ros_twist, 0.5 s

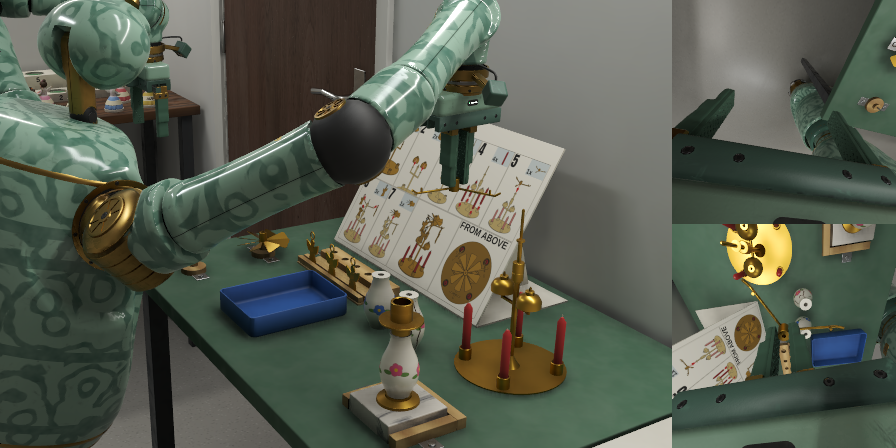R 549 -343 264, 0 1 -100, -100 -5 0, 13. L 390 366 203, 0 0 -100, 0 -100 0, 110. Base. Camera -239 -1266 636, 51 79 -35, 84 -54 1

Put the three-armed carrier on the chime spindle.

right_twist: {linear: {x: 0.068, y: -0.157, z: 0.036}, angular: {x: 0.00, y: 0.00, z: -0.03}}
right_gripper: {position: 0.000}
left_twist: {linear: {x: 0.000, y: 0.000, z: 0.000}, angular: {x: 0.00, y: 0.00, z: 0.00}}
left_gripper: {position: 0.110}
cmd_vel: {linear: {x: 0.000, y: 0.000}, angular: {z: 0.000}}
